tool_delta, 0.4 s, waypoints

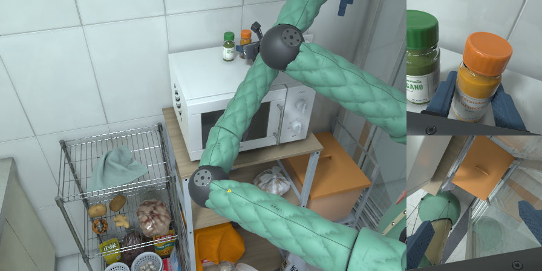R 485 481 1227, 0 100 0, 51 0 86, 110. L 140 627 1228, -38 34 86, 92 0 40, 42. Camera 1883, -2 66 76, 100 3 0

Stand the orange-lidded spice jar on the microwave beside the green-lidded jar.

R501500500500500500500 L497499501500499500515
